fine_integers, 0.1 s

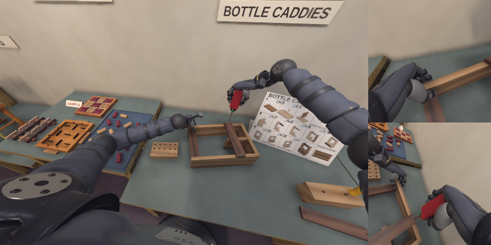R 669 -43 275, -2 6 -100, 48 87 4, 34, tips -1 21 122, 22 67 125, 5 73 125, -12 77 122, -27 68 109. L 602 134 87, 18 -39 -90, -92 -40 -1, 14, tips 15 -30 124, 21 -59 125, 3 -60 125, -12 -60 121, -28 -60 109. Base. Head 20 47. Camera 120 27 652, 64 23 -73, 34 -94 0
66918,-4301,27511,-7744,-30067,-741,3368,-51,2111,12200,2226,6699,12463,486,7258,12491,-1233,7738,12156,-2743,6833,10938,60245,13407,8680,23876,-15661,5427,1421,1499,-3046,12440,2137,-5917,12503,344,-6017,12498,-1206,-6005,12115,-2769,-5974,10891,0,0,0,3462,8202

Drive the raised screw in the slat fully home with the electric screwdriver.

67052,-4451,25201,-7789,-29810,-672,1845,1624,5769,11146,2076,5195,11971,484,6110,12151,-1220,7299,12133,-2735,6876,10936,60600,13433,8602,23875,-15648,5381,0,1519,-4061,12186,2095,-5211,12238,359,-5790,12384,-1185,-5859,12069,-2730,-5899,10882,3,1,1,3460,8202
